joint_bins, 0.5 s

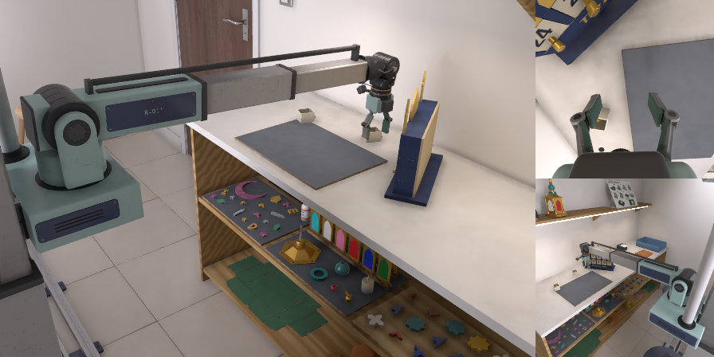R joints 1 87 251 251 1 -87 93, 1011 -19 81, 0 2 -100, -100 7 0, 73. Torso joints 692. Base. Camera -218 -1088 801, 52 70 -49, 81 -59 1

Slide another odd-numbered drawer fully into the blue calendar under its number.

122 127 146 146 163 145 178 195 128 128 128 128
